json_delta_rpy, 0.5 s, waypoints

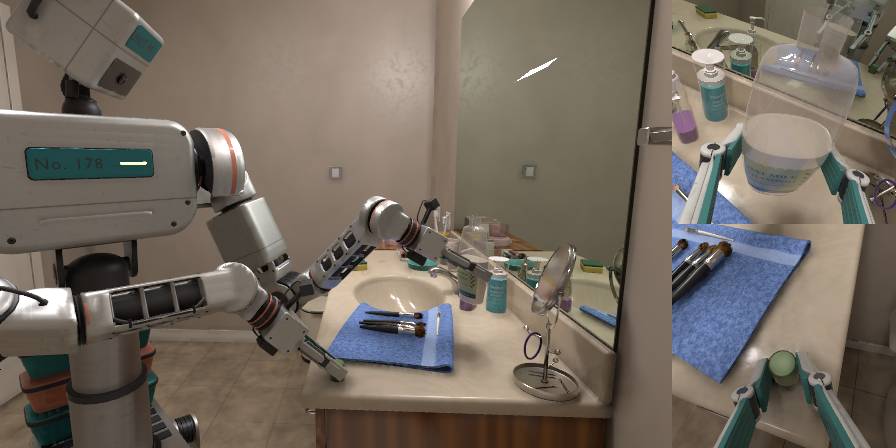R 456 318 28, 22 67 -71, 95 -32 0, 29. L 546 675 178, 42 76 -50, 88 -48 0, 79. Camera 1011 -159 428, -74 65 -15, 66 75 -1

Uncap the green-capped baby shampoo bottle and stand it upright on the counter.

{"right": {"position": {"x": 0.2, "y": -0.1, "z": -2.2}, "grip": 0.40}, "left": {"position": {"x": -9.1, "y": 85.7, "z": -28.3}, "rotation": {"roll": 0.3, "pitch": 0.0, "yaw": 23.9}, "grip": 0.49}}
